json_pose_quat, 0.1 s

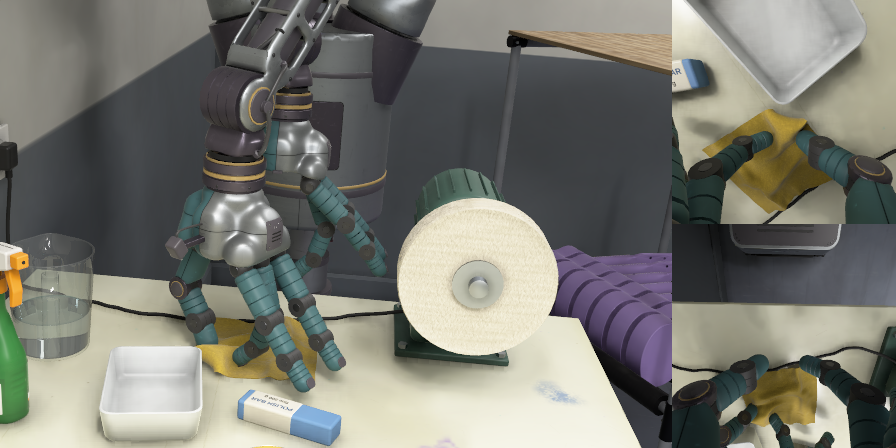R 596 -2 883, 6 0 -100, -2 100 0, 45, tips 0 -38 232, 37 164 206, 0 35 234, -37 164 207. L 782 -48 829, 0 -1 -100, -49 -87 1, 33, tips 0 33 232, 37 -158 212, 0 -29 234, -37 -159 211. Camera 1904 126 1406, -95 -3 -33, -5 100 8
{"right": {"position": [0.596, -0.002, 0.883], "rotation": [0.028, -0.011, 1.000, 0.001], "gripper": 0.045, "thumb": [0.000, -0.038, 0.232], "index": [0.037, 0.164, 0.206], "middle": [0.000, 0.035, 0.234], "ring": [-0.037, 0.164, 0.207]}, "left": {"position": [0.782, -0.048, 0.829], "rotation": [0.005, 0.967, -0.253, 0.001], "gripper": 0.033, "thumb": [0.000, 0.033, 0.232], "index": [0.037, -0.158, 0.212], "middle": [0.000, -0.029, 0.234], "ring": [-0.037, -0.159, 0.211]}}

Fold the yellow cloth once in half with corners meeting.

{"right": {"index": [0.037, 0.165, 0.206], "middle": [0.000, 0.035, 0.235], "ring": [-0.037, 0.164, 0.206]}, "left": {"position": [0.781, -0.048, 0.826], "rotation": [0.005, 0.968, -0.253, 0.000], "gripper": 0.024, "thumb": [0.000, 0.028, 0.232], "index": [0.037, -0.164, 0.207], "middle": [0.000, -0.024, 0.234], "ring": [-0.037, -0.164, 0.206]}}
